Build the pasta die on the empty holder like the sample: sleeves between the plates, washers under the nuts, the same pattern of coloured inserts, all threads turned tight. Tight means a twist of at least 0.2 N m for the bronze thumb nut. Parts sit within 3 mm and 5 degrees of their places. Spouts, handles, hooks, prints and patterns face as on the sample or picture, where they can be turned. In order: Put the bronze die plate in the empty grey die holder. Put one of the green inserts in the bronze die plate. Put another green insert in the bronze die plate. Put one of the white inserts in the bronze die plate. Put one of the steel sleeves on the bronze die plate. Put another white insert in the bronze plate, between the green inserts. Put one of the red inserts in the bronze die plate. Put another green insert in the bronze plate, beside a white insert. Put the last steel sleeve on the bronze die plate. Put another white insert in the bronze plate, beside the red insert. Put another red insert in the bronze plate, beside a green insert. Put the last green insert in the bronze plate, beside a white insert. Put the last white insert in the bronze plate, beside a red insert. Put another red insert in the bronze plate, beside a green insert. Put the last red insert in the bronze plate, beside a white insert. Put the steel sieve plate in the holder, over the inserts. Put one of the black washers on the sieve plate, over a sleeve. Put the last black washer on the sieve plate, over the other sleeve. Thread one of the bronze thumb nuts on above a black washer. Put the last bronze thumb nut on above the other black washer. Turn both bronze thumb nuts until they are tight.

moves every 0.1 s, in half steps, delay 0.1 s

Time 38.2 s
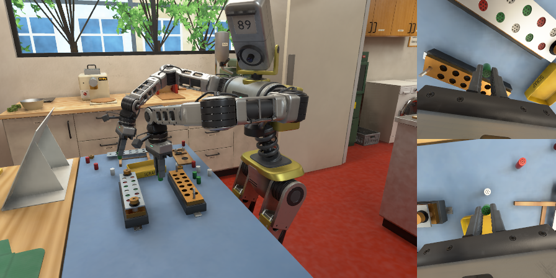C518 R407606520472595485452500588017e450529589 L456607466500600500442500582017e508538414

R593496441500506498500 L541494415500510500500
R593498439500506500500 L539496415500512500500
R592498438500506500500 L540498413498512498500
R591498440498508498500e494482435 L540498413498510498500
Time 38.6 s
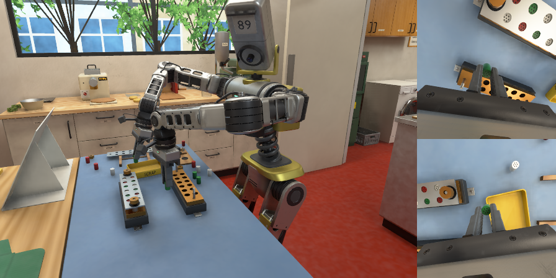C518 R428605507472595487456499590017e448525579 L465605447500600500449500586017e523537401

R591500442498508498500 L540500413500510500500
R593500441500506500500 L542500413500510500500
R593502441500506500500 L541502415500510500500
R591504440500506498500 L539504415500510500500e571500477
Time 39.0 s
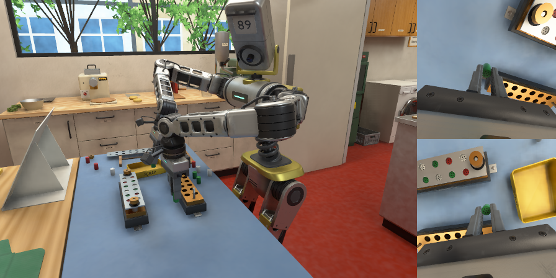C518 R448605493471595488460500592017e448523561 L474605427500600500456500590017e539539393

R591506440500506498500 L540506413498512500500
R579508448500506500500 L535506426498510500500
R558510462e519500434 L526510446500506498500
R531508478498502500500e512500464 L513508468500504500500
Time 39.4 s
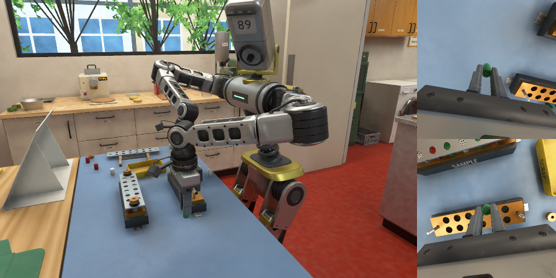C518 R467606481471595489464499593017e451524543 L483607410500600500463500593017e551540390

R512504492 L505504489
hold
hold
hold
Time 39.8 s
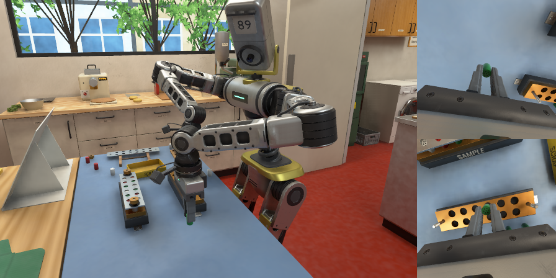C518 R470607479471595489465500594017e452524541 L484608407500600500465500594017e553540390

R498512502500502500500
R498524502
R500530500
R500530500
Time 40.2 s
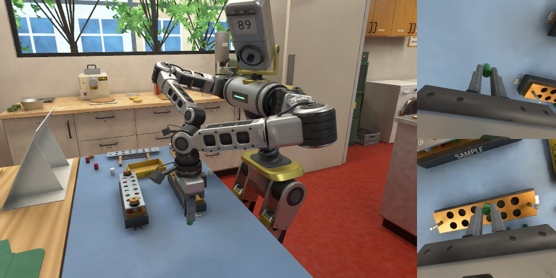C518 R469611479471595489466500594017e451527540 L484608408500600500465500594017e553540390

R500528500
R500522500
R500512500
hold
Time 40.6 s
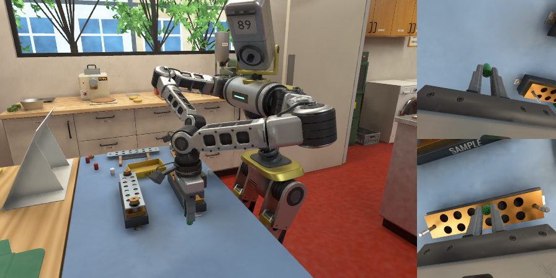C518 R469616479471595489466500594017e451530539 L484608408500600500465500594017e553540390

hold
R500500500502500500510 L497494514
R500496500502500500507 L495488530
R500488500 L493486550
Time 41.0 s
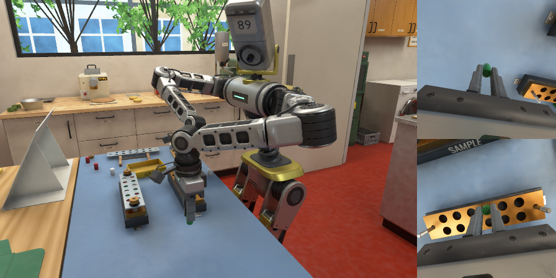C518 R469616479471595490466500594025e451530539 L483607410500600500465500594017e551539390

R500478500 L491490568
R500468500 L490494574
R495464503 L490496574e454490512
R469470518501500496500 L489498575e454486514
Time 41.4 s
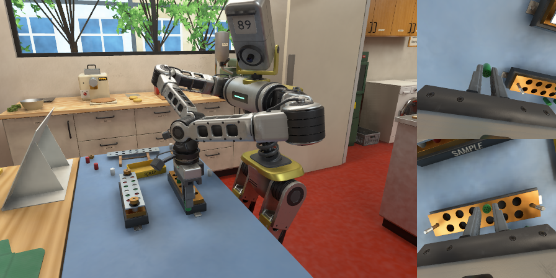C518 R469611479471595490466500594024e451526541 L481605424500600499465500594017e543538392

R439480534502500492500 L489498575
R420490546502498490500e482494580 L487500575
R411494550505498489500 L487500575
R409496551505498489500 L490502574
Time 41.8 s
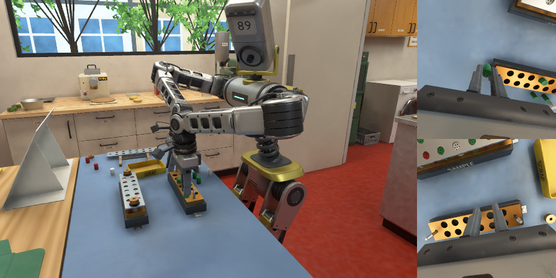C518 R455607487476597491465500594024e448525558 L479604441500600500465500593017e532536396

R408500553504498491500 L490504574
R408502553504498491500 L490506574
R408502553505498489500 L490508572
R409504551505496489500 L492512556
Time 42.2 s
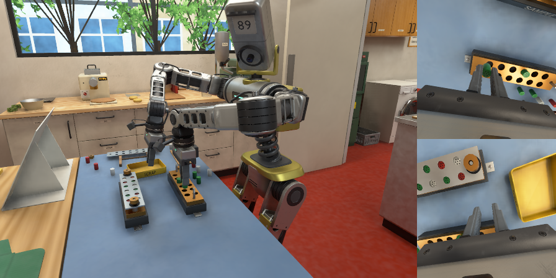C518 R435607499485599494464500593024e447529572 L477605457500600500465500594017e520537403

R407504551504496491500 L494512536
R407506551504498491500 L497508516
R409510551506498491500 L499502504
R411514552506498491500
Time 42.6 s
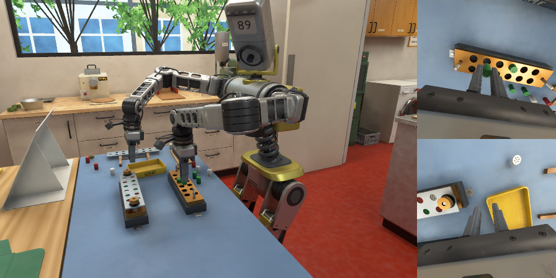C518 R414608511493600497462501593024e446534576 L476607464500600500465500593017e516538406

R413516548504496491500
R435520537503498495500
R458524523503500497500
R479514510
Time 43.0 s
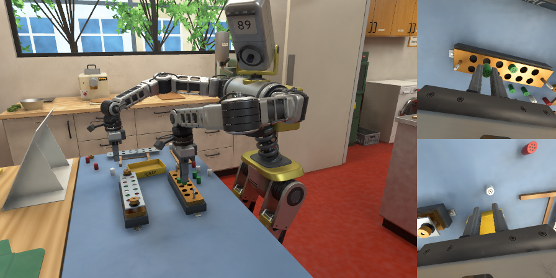C518 R398612520500600500461500592024e445540572 L476607464500600500465500594017e516538406

R493504503
hold
hold
R494512499500500500506 L500512500
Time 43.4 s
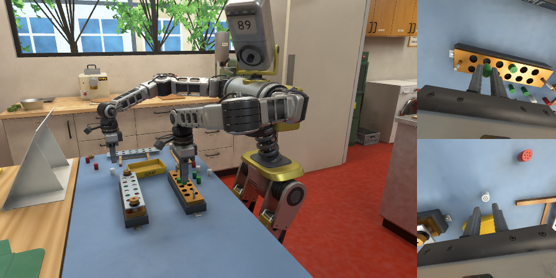C518 R396613521500600500461500592024e445540571 L476607464500600500465500594017e516538406

R489526495500502500500 L500524502500500498500
R489538493 L500532502
R489542495500502502500 L500532500
R492534498500502502500 L502528500
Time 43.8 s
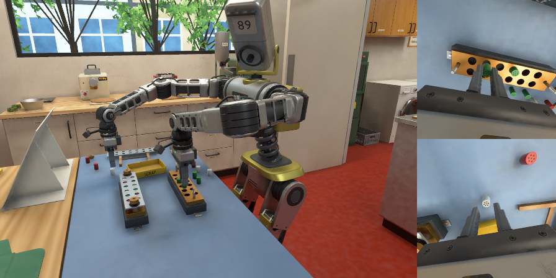C518 R394620520500600500462500592030e445545567 L476613464501600500464500593017e515541407

R498522500500502500500 L502522500
R500512500500502500500 L502512500
hold
hold
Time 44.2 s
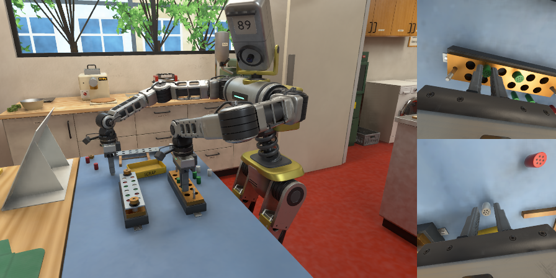C518 R394624520500600500463500593030e445547566 L476616464500600500465500594017e515543407

hold
R500498500500500500480 L500500500500500500510
L500498500500500500507
R500494500 L500488500
R500486500 L500476500
